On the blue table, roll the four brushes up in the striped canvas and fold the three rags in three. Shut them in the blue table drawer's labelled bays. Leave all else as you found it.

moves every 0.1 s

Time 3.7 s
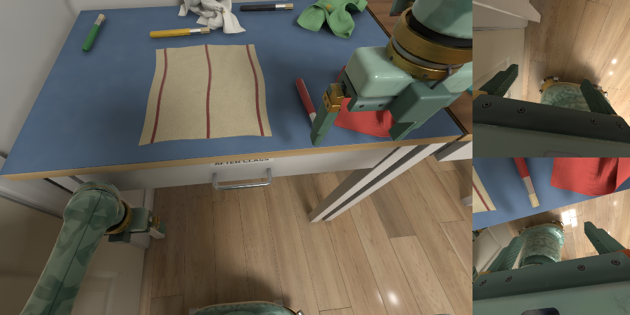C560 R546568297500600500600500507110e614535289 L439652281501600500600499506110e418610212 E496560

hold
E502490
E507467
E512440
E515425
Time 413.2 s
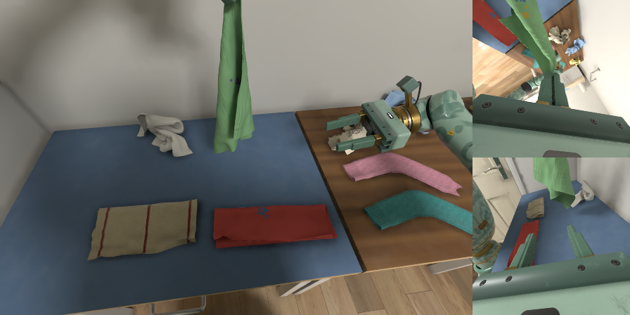C552 R556592335404527493493500600044e617578268 L502527338566574512543449575002e408511294 E500552

R488495495499507498500e502510486 L499499502498495499500
R486494495499509498500 L499499503498494498500
R486493495499510498500 L500499504498493498500
R485493494500511498500 L500499504498493498500
R485493494499511498500 L500499504497493498500
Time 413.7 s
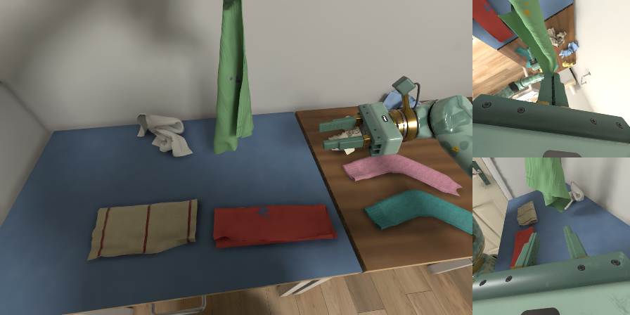C552 R549589332405531510511501599044e620581260 L502527340567573517533451581002e407511294 E500552

R485493494499510498500 L499499504497493498500
R486494495499510498500 L499499504498492498500
R485494495499510498500 L499500504498492498500
R486493494499511497500 L500500503498493498500
R486493494499511497500 L499500504498493498500
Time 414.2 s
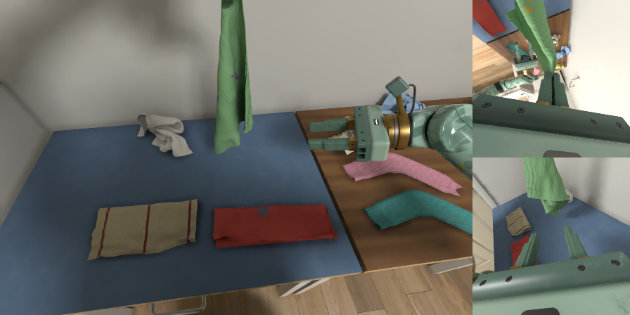C552 R541586330411536528530502595044e624580254 L502527342567571523520454587002e406510293 E500552

R486494494499510498500 L499499504497493498500
R485494494499510498500 L499499504497493498500
R486494494499510497500 L500499504498493498500
R486493494499510497500 L500499504498493499500
R486493494499510498500 L500499504498493499500
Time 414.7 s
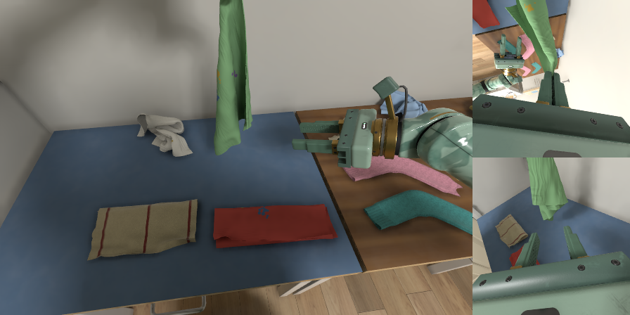C552 R533582327419540543548502588044e627576253 L501527345565570528507458590002e406508293 E500552

R486494494499510498500 L500500504498493498500
R486494495499511497500 L499500504497493498500
R486493495500511497500 L498499503497493498500
R489494496500509498500 L499499502498495498500
R493496497499506499500 L500500502499496499500
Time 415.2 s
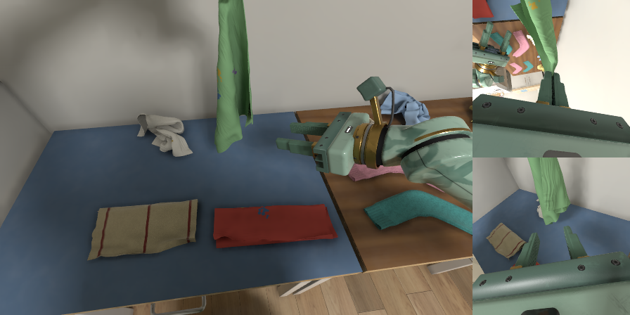C552 R526579325430543556563500578044e622580258 L501527347564569532495462592002e406507292 E500552

R496498498
R499499499500501500500
L500499499
hold
hold
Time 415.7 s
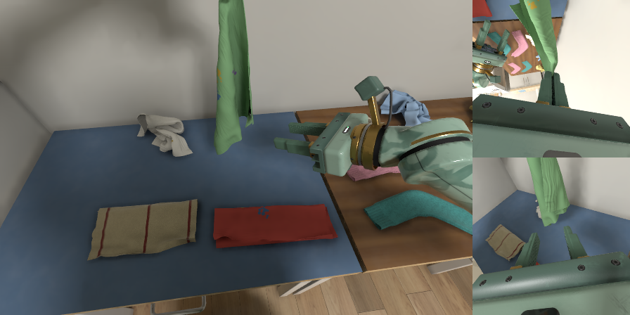C552 R526579324431543557564501577044e621581259 L501527347564570533494462592002e406507292 E500552

hold
hold
hold
hold
R497499501500502499492
R493499503500505499500
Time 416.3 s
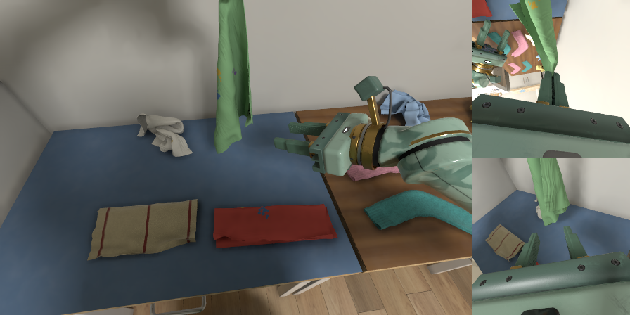C552 R525579325431544558565500576039e620582259 L501527347564570533494462592002e406507292 E500552

R489499506500508500500
R486498508500510500500
R485498509500511499500
R486497509501511499500
R487499509501510500500
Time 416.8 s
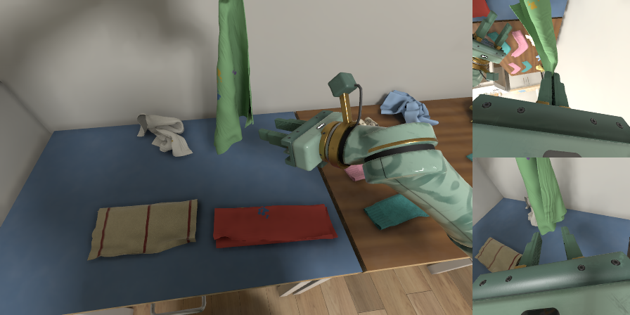C552 R519578329443544569577500564036e607590268 L501527347564570533494462592002e406507292 E500552

R487501510500508500500
R489503511500505500500
R489504512500503500500
R490505513500502500500
R491506512
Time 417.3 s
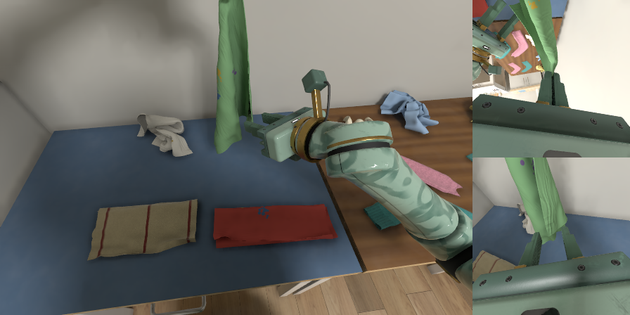C552 R513580336450544574583500556036e596595273 L501527347564570533494462592002e406507292 E500552

R493505510500501500500
R495503507
R497501503500501500500
hold
hold
